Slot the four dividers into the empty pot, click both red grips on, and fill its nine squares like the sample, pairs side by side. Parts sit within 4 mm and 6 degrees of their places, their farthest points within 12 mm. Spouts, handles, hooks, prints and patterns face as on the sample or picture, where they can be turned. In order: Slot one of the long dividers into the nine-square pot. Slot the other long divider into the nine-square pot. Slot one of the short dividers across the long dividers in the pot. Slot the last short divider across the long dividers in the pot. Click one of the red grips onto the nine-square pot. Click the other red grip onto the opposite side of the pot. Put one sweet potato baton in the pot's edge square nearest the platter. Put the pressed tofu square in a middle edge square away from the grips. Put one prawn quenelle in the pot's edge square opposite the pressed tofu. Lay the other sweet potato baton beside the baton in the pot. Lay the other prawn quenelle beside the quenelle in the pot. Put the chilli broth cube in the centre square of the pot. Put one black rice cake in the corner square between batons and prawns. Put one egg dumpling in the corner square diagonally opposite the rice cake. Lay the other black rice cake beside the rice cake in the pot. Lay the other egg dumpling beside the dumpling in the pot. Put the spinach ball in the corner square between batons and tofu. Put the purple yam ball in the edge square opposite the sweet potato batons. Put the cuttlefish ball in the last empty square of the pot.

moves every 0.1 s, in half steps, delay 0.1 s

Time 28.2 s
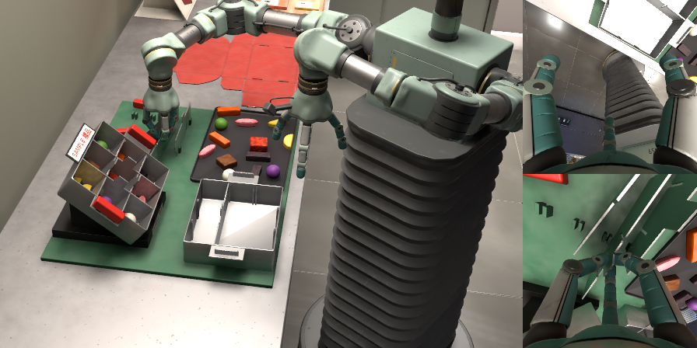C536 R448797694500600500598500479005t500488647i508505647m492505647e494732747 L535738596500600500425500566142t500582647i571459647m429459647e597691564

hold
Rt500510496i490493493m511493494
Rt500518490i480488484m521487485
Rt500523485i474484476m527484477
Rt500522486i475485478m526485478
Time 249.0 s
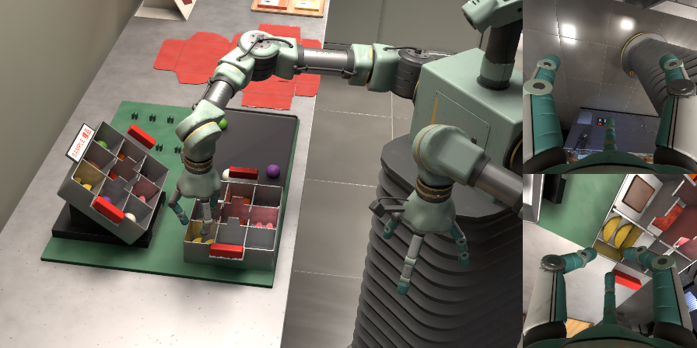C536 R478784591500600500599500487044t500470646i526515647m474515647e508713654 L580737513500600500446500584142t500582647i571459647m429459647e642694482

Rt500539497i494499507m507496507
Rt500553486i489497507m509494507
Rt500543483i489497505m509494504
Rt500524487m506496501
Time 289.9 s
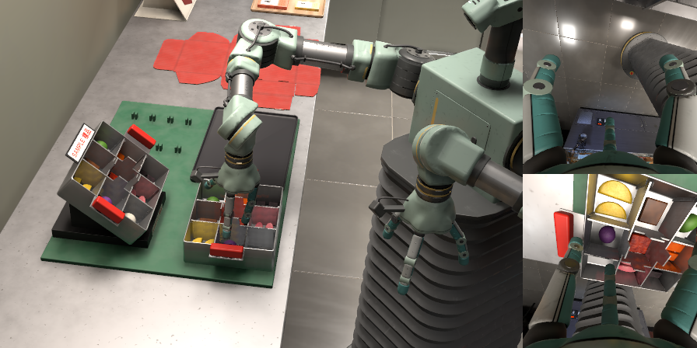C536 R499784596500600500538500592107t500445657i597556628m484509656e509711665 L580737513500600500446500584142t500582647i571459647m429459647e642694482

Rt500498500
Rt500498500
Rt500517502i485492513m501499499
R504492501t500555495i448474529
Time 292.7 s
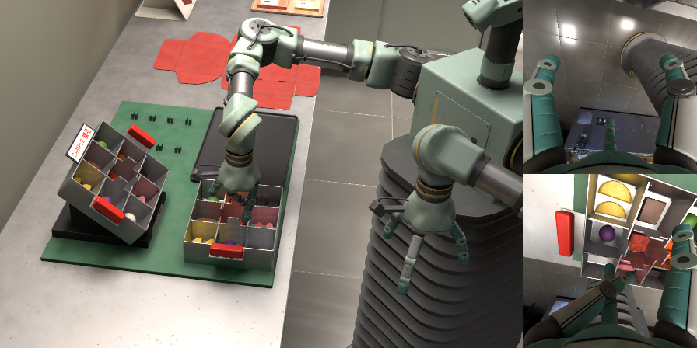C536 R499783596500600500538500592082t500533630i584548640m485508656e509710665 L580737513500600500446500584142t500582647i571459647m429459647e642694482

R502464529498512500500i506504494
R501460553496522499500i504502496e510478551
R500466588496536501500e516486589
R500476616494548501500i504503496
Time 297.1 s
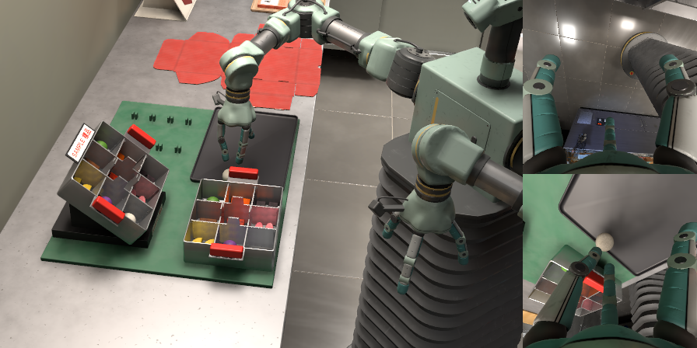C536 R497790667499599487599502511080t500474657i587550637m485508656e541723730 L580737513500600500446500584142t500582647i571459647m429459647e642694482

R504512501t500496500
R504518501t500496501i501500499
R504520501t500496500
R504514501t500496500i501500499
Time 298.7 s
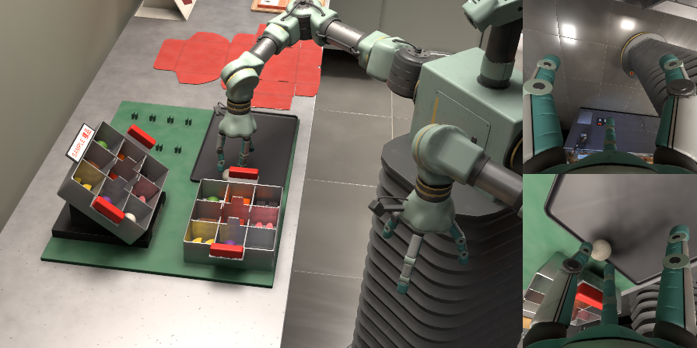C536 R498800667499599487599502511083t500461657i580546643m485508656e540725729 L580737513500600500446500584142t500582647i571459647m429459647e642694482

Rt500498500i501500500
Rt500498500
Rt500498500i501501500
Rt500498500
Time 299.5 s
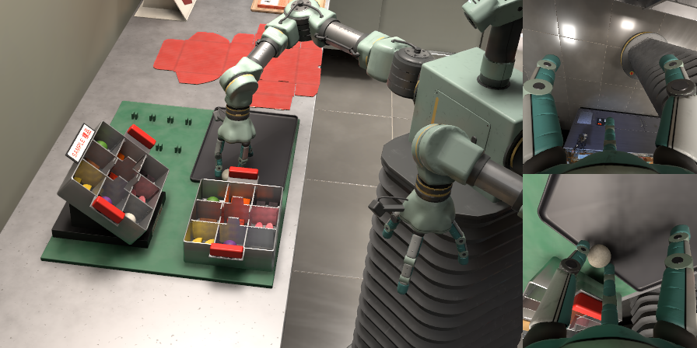C536 R497803667499599487599502511086t500457657i581547642m485508656e539725728 L580737513500600500446500584142t500582647i571459647m429459647e642694482

Rt500503500i501500500
Rt500503500
Rt500503500i500501500
Rt500503500
Rt500503500
Rt500503500
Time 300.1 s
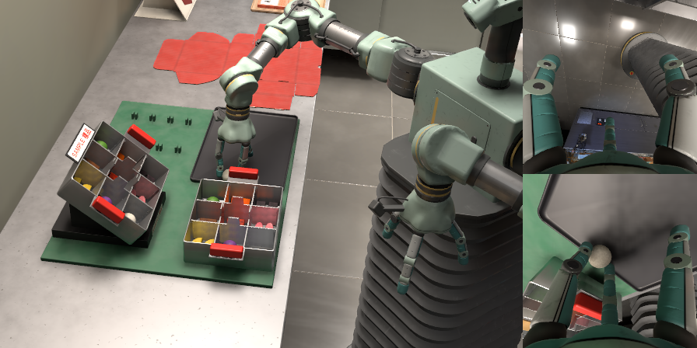C536 R497803667499599487599502511084t500462657i581547642m484509656e539725728 L580737513500600500446500584142t500582647i571459647m429459647e642694482

hold
Ri501500500
hold
Rt500501500
Rm501499499
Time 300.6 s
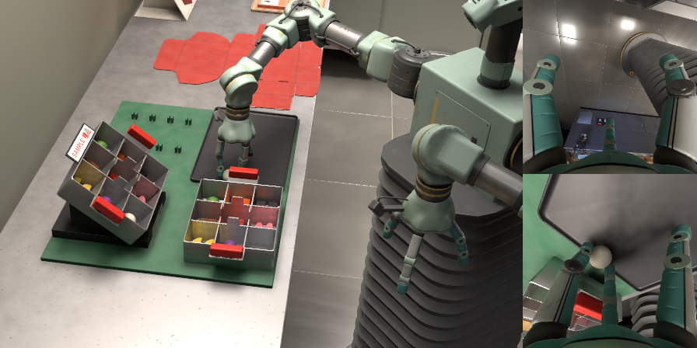C536 R497803667499599487599502511083t500462657i581547642m484509656e539725728 L580737513500600500446500584142t500582647i571459647m429459647e642694482

hold
hold
hold
hold
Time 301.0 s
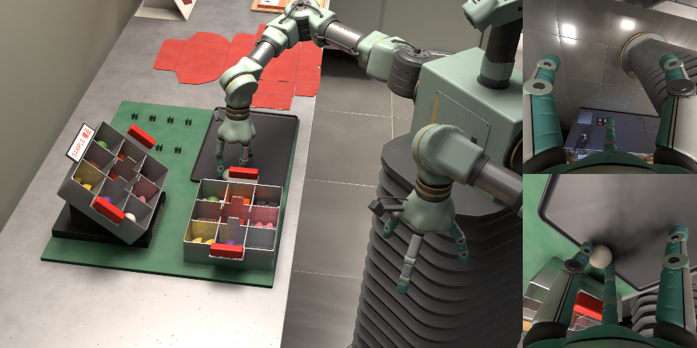C536 R497803667499599487599502511083t500462657i580546643m485509655e539725728 L580737513500600500446500584142t500582647i571459647m429459647e642694482

hold
R502494500
R502484500
R502466500
R504438499
R505410497500502500500
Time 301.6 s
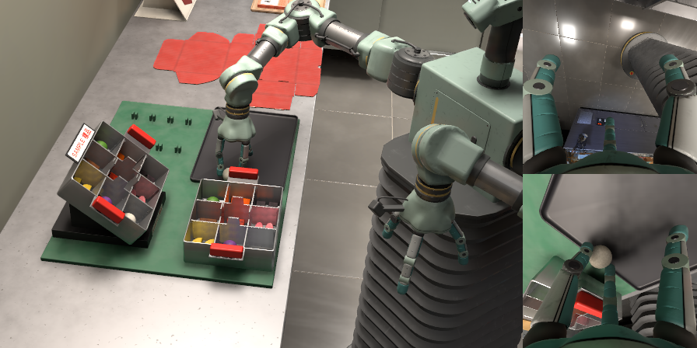C536 R497801667499599487599502511083t500462657i580546643m485509655e540725729 L580737513500600500446500584142t500582647i571459647m429459647e642694482

R507384487500504500500
R510372469500510500500
R521384431502518500500e464468466
R531408392502530498500e439458442
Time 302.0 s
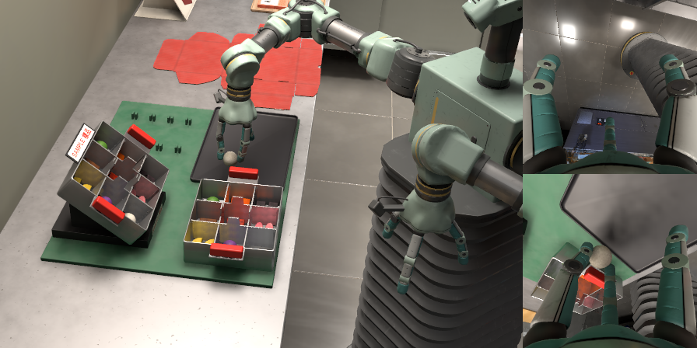C536 R498783664499599487600503508083t500462657i580546643m485509655e539722728 L580737513500600500446500584142t500582647i571459647m429459647e642694482

R539440361502538498500e419454418
R543466343502544498500e408454393
R546482338500546500500e407460376
R547488334500548500500e409464367
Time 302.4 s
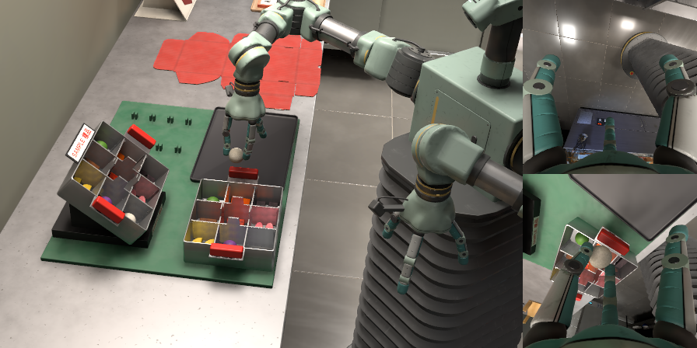C536 R503774644497599489599502488083t500462657i580546643m485509655e526715714 L580737513500600500446500584142t500582647i571459647m429459647e642694482

R549490334498548500500e415470349
R549494334498548500500
R549498334498548502500
R546508338498548502500
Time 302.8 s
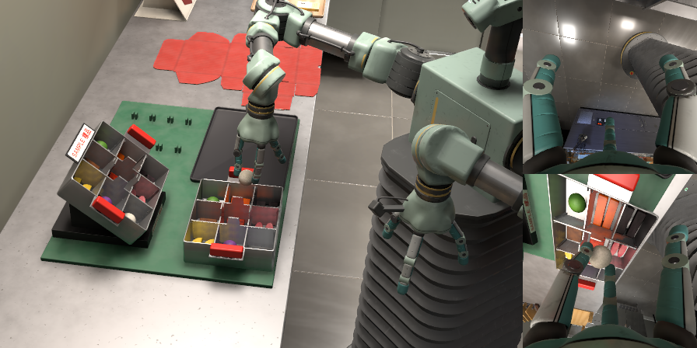C536 R510773618494599491593502464083t500462657i580546643m485509655e514710690 L580737513500600500446500584142t500582647i571459647m429459647e642694482

R542524356498542502500
R535540381498536500500
R525546421498524500500
R515542456
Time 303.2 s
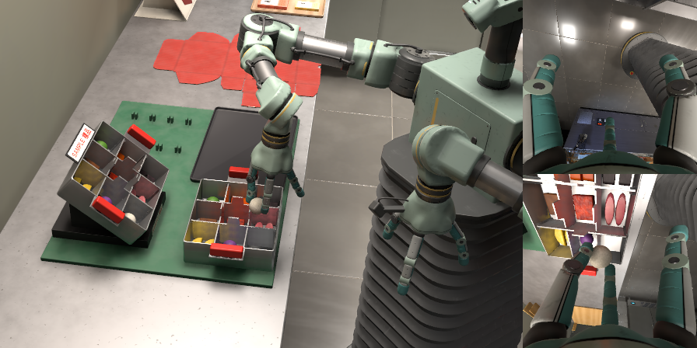C536 R516777596491599492583503444083t500462657i580546643m485509655e508713668 L580738513500600500446500584142t500582647i571459647m429459647e642694482

R508528483498506502500
R503516495
hold
hold
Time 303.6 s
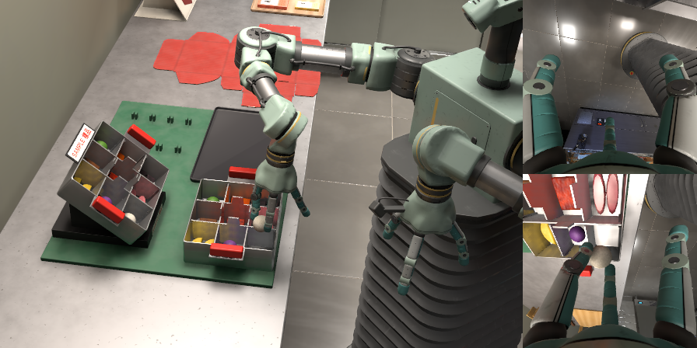C536 R517782592490599492580503441083t500462657i580546643m485509655e508716665 L580737513500600500446500584142t500582647i571459647m429459647e642694482

hold
hold
hold
hold
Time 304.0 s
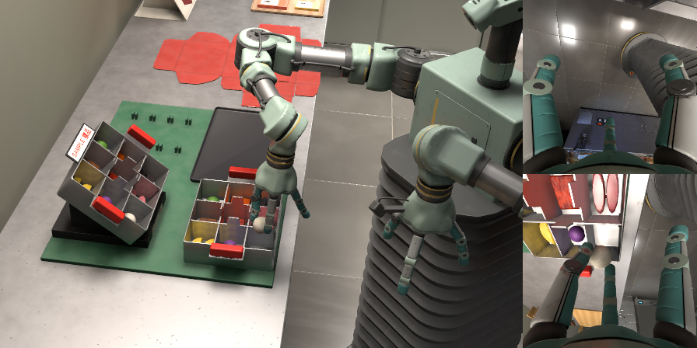C536 R517782592490599492580503441083t500462657i580546643m485509655e508716665 L580737513500600500446500584142t500582647i571459647m429459647e642694482

hold
hold
R501496504
R501498506
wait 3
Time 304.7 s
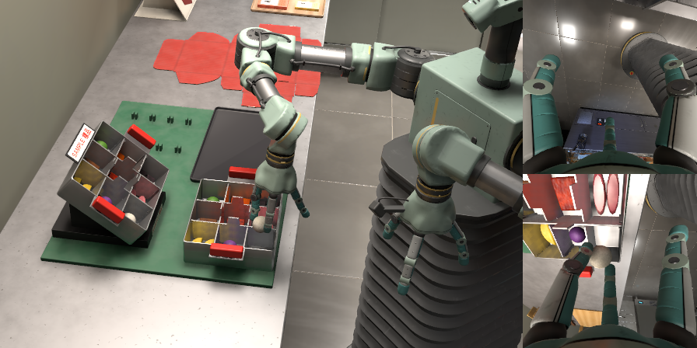C536 R517782592490599491580503441083t500462657i580546643m485509655e508716666 L580737513500600500446500584142t500582647i571459647m429459647e642694482

hold
R502508500498502500500
R502520500496502501500
R502534500
R500544502
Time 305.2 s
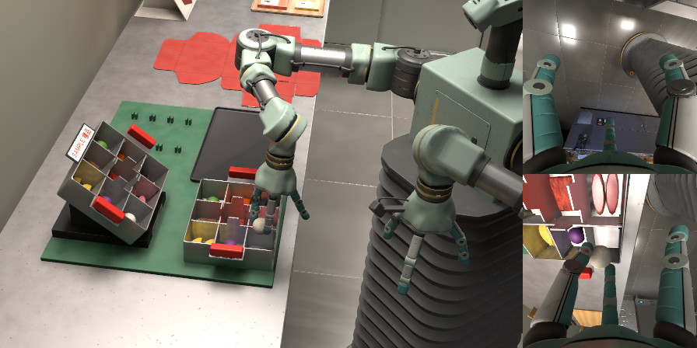C536 R517785592490599490580502440083t500462657i580546643m485509655e508718666 L580737513500600500446500584142t500582647i571459647m429459647e642694482

R502550502e499530496
R500552502e497530493
R502552500e499532496
R502550500e500532492
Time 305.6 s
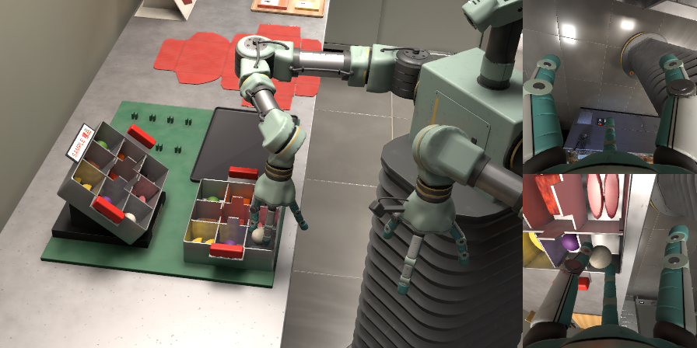C536 R517793592490599490580502440083t500462657i580546643m485509655e508723666 L580737513500600500446500584142t500582647i571459647m429459647e642694482

R502550500e500530492
R502546502
R502536502
R502524502
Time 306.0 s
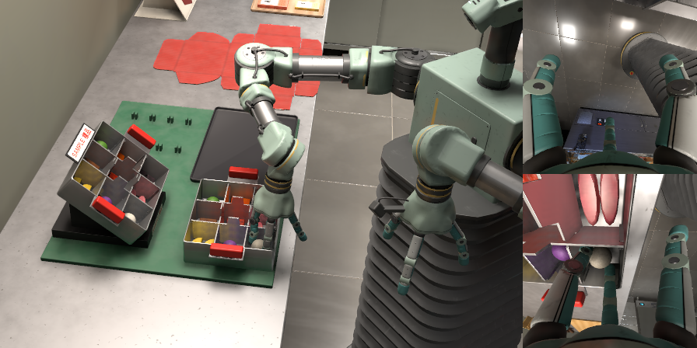C536 R517801592490599490580502440083t500462657i580546643m485509655e508727665 L580737513500600500446500584142t500582647i571459647m429459647e642694482

hold
hold
R502500500
hold
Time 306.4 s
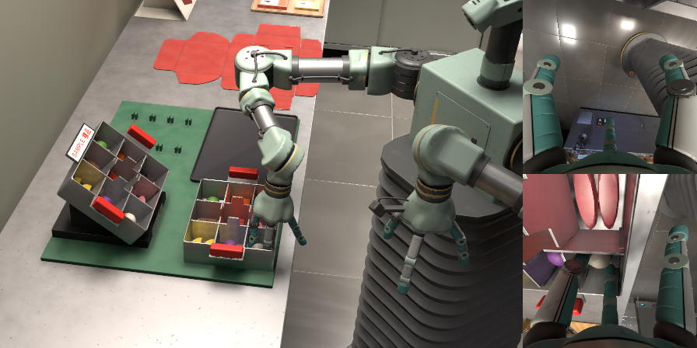C536 R517803592490599490580502440083t500462657i580546643m485509655e508728665 L580737513500600500446500584142t500582647i571459647m429459647e642694482

hold
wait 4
Rt500499500i501500500m501500500
Rm501500500
Rt500498500m500499500
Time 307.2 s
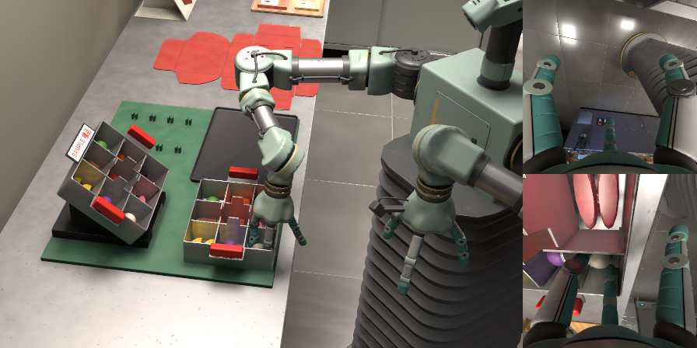C536 R517803592490599490580502440083t500462657i580546643m485509655e508728665 L580737513500600500446500584142t500582647i571459647m429459647e642694482

Rt500498500m500499500
Rt500498500
R502498500t500498500i500501500
Rt500498500
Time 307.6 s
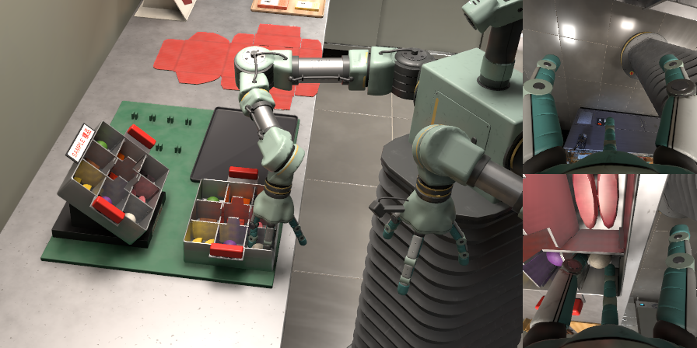C536 R517803592490599490580502440085t500459657i581546643m485509655e508728665 L580737513500600500446500584142t500582647i571459647m429459647e642694482

Rt500498500i500501500
Rt500498500i501500500
Rt500498500
Rt500498500
Rt500498500
Rt500498500
Rt500498500
Rt500498500
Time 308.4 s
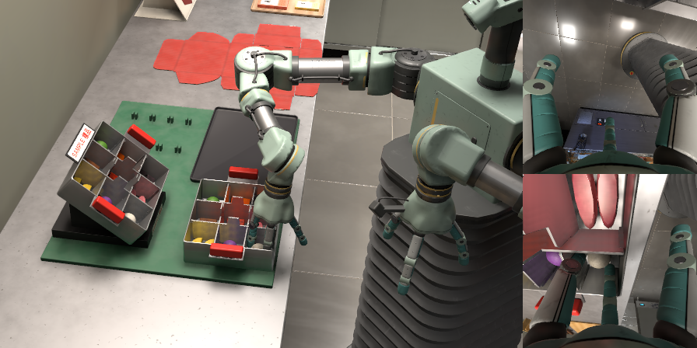C536 R517803592490599490580502440088t500455657i582547642m485509655e508728665 L580737513500600500446500584142t500582647i571459647m429459647e642694482

R502490502t500498500
R502482500t500498500
R502464500t500498500
R500448502
R502428502t500498500
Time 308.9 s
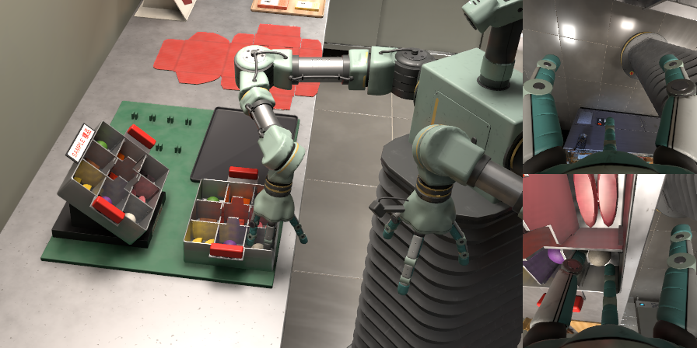C536 R517800592490599490580502440089t500454658i582547642m485509655e508726665 L580737513500600500446500584142t500582647i571459647m429459647e642694482

R500416502
R491418494508500493500
R482432486515500485500
R481454482518500481500t500498500
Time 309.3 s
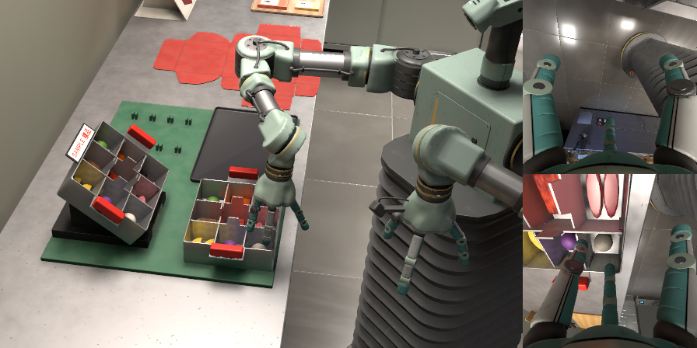C536 R516788591491599491580502440090t500453658i582547642m485509655e508719664 L580737513500600500446500584142t500582647i571459647m429459647e642694482

R485474483515500485500t500498500
R492488488510498490500t500498500
Rt500498500
Rt500498500
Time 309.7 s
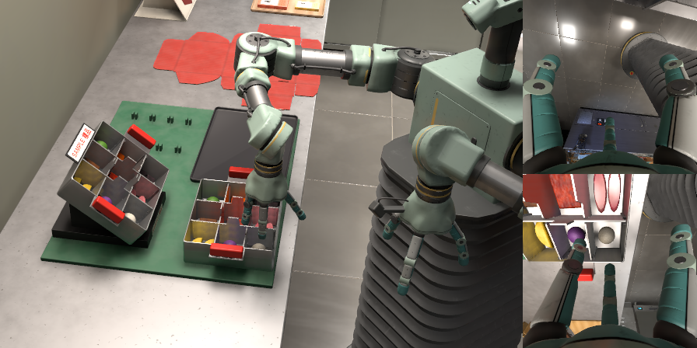C536 R514784589499600500580500440091t500451657i582547642m485509655e508716659 L580738513500600500446500584142t500582647i571459647m429459647e642694482

Rt500498500
hold
hold
Rt500498500
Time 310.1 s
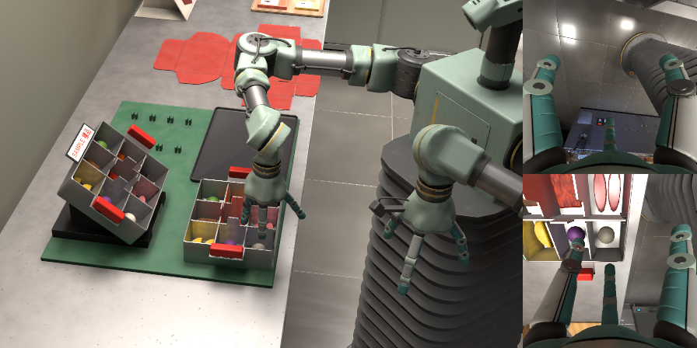C536 R514784589500600500580500440093t500448657i582547642m485509655e508716658 L580737513500600500446500584142t500582647i571459647m429459647e642694482

Rt500498500
R502498502t500498500
Rt500498500
hold
Rt500498500
Rt500537499i461481515m500499500
Rt500574485i436468515
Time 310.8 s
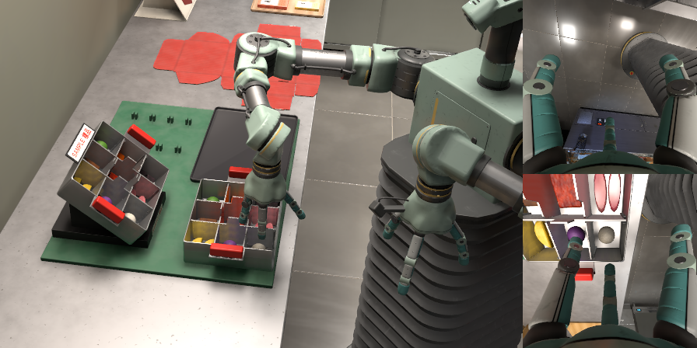C536 R514784589500600500580500441085t500453658i575544646m485509655e508716658 L580737513500600500446500584142t500582647i571459647m429459647e642694482

Rt500578474
Rt500550476
hold
Rt500508494i491495498
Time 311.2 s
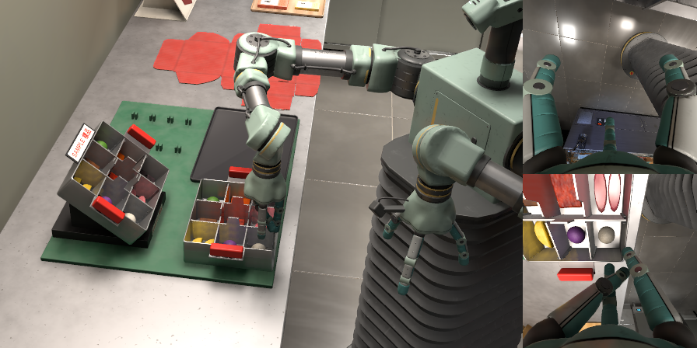C536 R514784589500600500580500440032t500530633i519516657m485508655e508716658 L580737513500600500446500584142t500582647i571459647m429459647e642694482

hold
Ri495498499
hold
R501492504
R502482509500498500500
